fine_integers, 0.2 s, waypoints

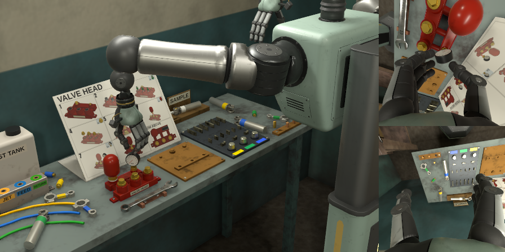R 476 -240 396, 0 0 -100, 0 100 0, 126, tips 0 -75 145, 23 74 147, 0 74 147, -23 74 147. L 540 354 117, -7 -2 -100, 93 36 -7, 28, tips 0 24 145, 23 -23 147, 0 -22 147, -23 -22 146. Base. Camera -693 1105 873, 70 -57 -43, -64 -77 -3
47595,-24032,39646,2,-31406,31,12610,0,-7533,14508,2303,7365,14673,0,7365,14673,-2303,7365,14673,53995,35354,11658,-17530,-25558,896,2772,0,2382,14475,2303,-2263,14715,0,-2160,14684,-2303,-2170,14629,0,0,0

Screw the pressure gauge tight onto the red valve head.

47565,-24100,39602,-3,-31403,25,12610,0,-7528,14510,2303,7360,14675,0,7360,14675,-2303,7360,14675,53989,35361,11663,-11384,-28983,898,2782,0,2399,14471,2303,-2274,14710,0,-2173,14679,-2303,-2182,14623,8,-1,-2
